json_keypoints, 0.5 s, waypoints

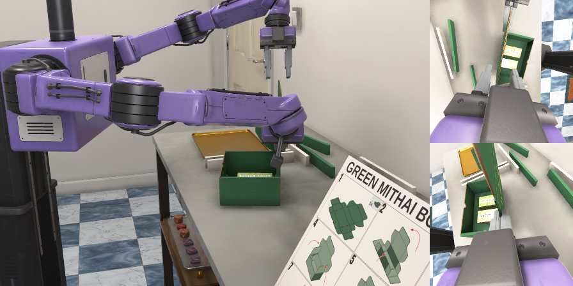R 595 -5 163, -6 82 -57, 100 7 -1, 5. L 587 137 320, 3 -34 -94, -100 -7 -1, 42. Base. Camera 607 -1303 539, -13 95 -27, 99 13 -3
{"right": {"points": [601.7, -103.7, 231.3, 582.4, -6.3, 162.8, 606.9, -4.7, 162.6]}, "left": {"points": [583.9, 177.3, 433.1, 556.6, 134.6, 320.1, 618.0, 138.6, 320.5]}, "base": [0.0, 0.0, 0.000]}

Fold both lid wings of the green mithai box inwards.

{"right": {"points": [601.6, -103.0, 231.3, 581.6, -5.7, 162.7, 607.9, -4.0, 162.5]}, "left": {"points": [583.9, 172.8, 431.7, 556.9, 131.1, 318.2, 618.4, 135.2, 318.8]}}
